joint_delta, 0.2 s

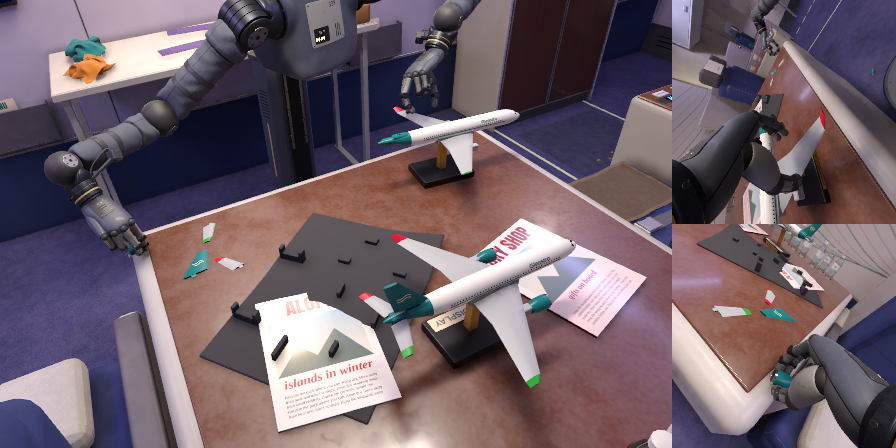R joints -32 42 73 71 83 -88 -62, 189 -696 737, 6 14 -99, 100 5 7, 20, tips 15 27 124, 24 61 126, 6 63 125, -9 40 64, -21 39 57. L joints 94 48 -102 124 92 -35 -39, 425 33 872, 35 -17 -92, 27 96 -7, 63, tips 15 -8 124, 24 -85 125, 6 -85 125, -10 -40 66, -21 -39 60. Torso joints 586. Base. Camera 1138 -937 1444, -58 52 -62, 70 71 -7

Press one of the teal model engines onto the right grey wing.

R499501502502500498503485t501509498i499495499m500498499r500500497l501501497 L500500500500500500500501t500500500i500500500m500500500r500500500l500500500 B500500500
